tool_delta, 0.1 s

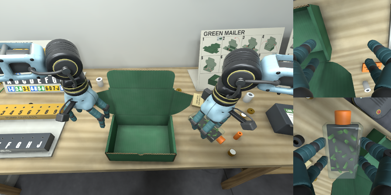R 192 401 235, 1 100 0, -83 0 -55, 49, tips 19 -32 131, 19 34 131, -19 33 131, -19 -32 131. L -186 395 265, -4 100 1, -97 -4 22, 83, tips 19 49 131, 19 -50 131, -19 -50 131, -19 50 131. Base. Head 0 48. Camera 560, 0 75 66, 100 0 0

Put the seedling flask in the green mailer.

R478551505499500522485t500513498i500479495m500480495r500520495 L495530503501499523496t500499500i500501500m500501500r500499500 B500500500 E500499
